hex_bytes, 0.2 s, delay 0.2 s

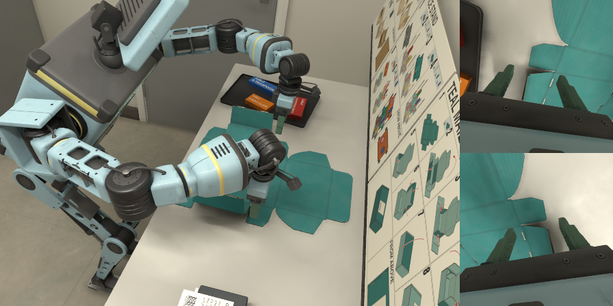R 110 807 684, 0 100 10, -28 9 -96, 76. L 205 808 1021, -6 100 -7, -28 -9 -96, 76. Base. Camera 893, 3 68 73, 100 -4 0

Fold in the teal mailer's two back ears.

80381D9608008008004ED8007EA9638008008004EE800800800
